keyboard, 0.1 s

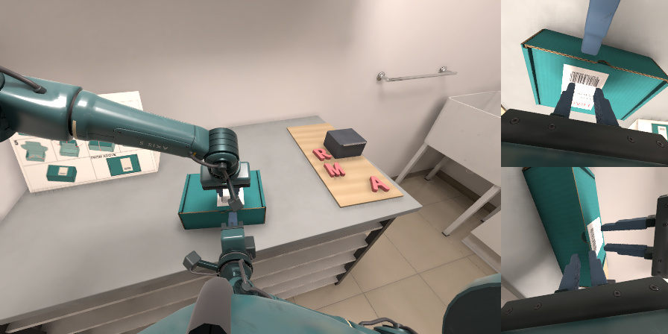R -45 439 289, -10 30 95, -3 -95 30, 17. L -61 405 359, -4 94 34, -100 0 -10, 32. Base. Head -9 41. Camera 1360, 0 66 75, 100 0 0

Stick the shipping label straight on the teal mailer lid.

R> d17 r13 w2 z13 L> a16 r9 s1 z38
